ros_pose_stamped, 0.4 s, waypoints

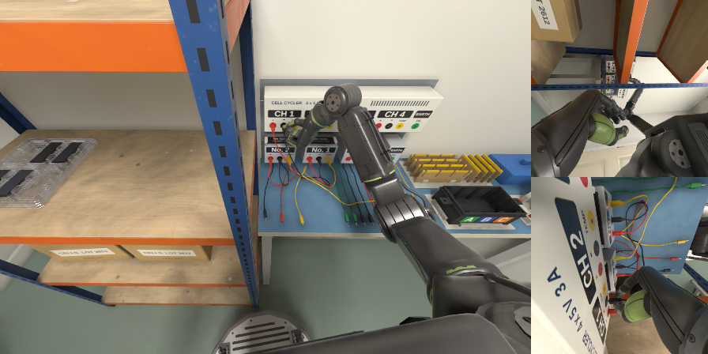R 626 -161 223, 73 61 -30, -25 -17 -95, 0, tips 11 39 123, 16 58 126, 7 45 63, -10 43 56, -22 42 51. L 68 212 48, -6 -75 66, -96 22 15, 10, tips 15 -34 125, 21 -59 126, 4 -59 126, -13 -60 122, -28 -62 109. Base. Head -9 49. Camera 94 -12 610, 66 -10 -75, -15 -99 0
right_pose: {position: {x: 0.6262, y: -0.1614, z: 0.2233}, orientation: {x: -0.727, y: 0.351, z: -0.242, w: 0.538}}
right_gripper: {position: 0.0000}
right_thumb: {thumb_x: 0.0112, thumb_y: 0.0393, thumb_z: 0.1225}
right_index: {index_x: 0.0164, index_y: 0.0576, index_z: 0.1262}
right_middle: {middle_x: 0.0066, middle_y: 0.0448, middle_z: 0.0627}
right_ring: {ring_x: -0.0101, ring_y: 0.0426, ring_z: 0.0560}
right_little: {little_x: -0.0219, little_y: 0.0416, little_z: 0.0511}
left_pose: {position: {x: 0.0682, y: 0.2123, z: 0.0477}, orientation: {x: 0.307, y: -0.272, z: 0.546, w: 0.730}}
left_gripper: {position: 0.0100}
left_thumb: {thumb_x: 0.0151, thumb_y: -0.0341, thumb_z: 0.1246}
left_index: {index_x: 0.0210, index_y: -0.0589, index_z: 0.1256}
left_middle: {middle_x: 0.0041, middle_y: -0.0593, middle_z: 0.1256}
left_ring: {ring_x: -0.0125, ring_y: -0.0603, ring_z: 0.1218}
left_little: {little_x: -0.0276, little_y: -0.0618, little_z: 0.1094}
base: {forward: 0.0000, left: 0.0000, turn_left: 0.000}
head: {pan: -0.149, tilt: 0.848}

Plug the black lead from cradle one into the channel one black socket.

right_pose: {position: {x: 0.6388, y: -0.1619, z: 0.2275}, orientation: {x: -0.728, y: 0.374, z: -0.223, w: 0.529}}
right_thumb: {thumb_x: 0.0179, thumb_y: 0.0628, thumb_z: 0.1127}
right_index: {index_x: 0.0224, index_y: 0.0272, index_z: 0.1113}
right_middle: {middle_x: 0.0066, middle_y: 0.0446, middle_z: 0.0628}
right_ring: {ring_x: -0.0106, ring_y: 0.0421, ring_z: 0.0566}
right_little: {little_x: -0.0214, little_y: 0.0414, little_z: 0.0516}
left_pose: {position: {x: 0.0693, y: 0.2124, z: 0.0475}, orientation: {x: 0.307, y: -0.271, z: 0.546, w: 0.731}}
left_gripper: {position: 0.0098}
left_thumb: {thumb_x: 0.0152, thumb_y: -0.0342, thumb_z: 0.1246}
left_middle: {middle_x: 0.0041, middle_y: -0.0593, middle_z: 0.1257}
left_ring: {ring_x: -0.0125, ring_y: -0.0602, ring_z: 0.1219}
left_little: {little_x: -0.0275, little_y: -0.0614, little_z: 0.1094}
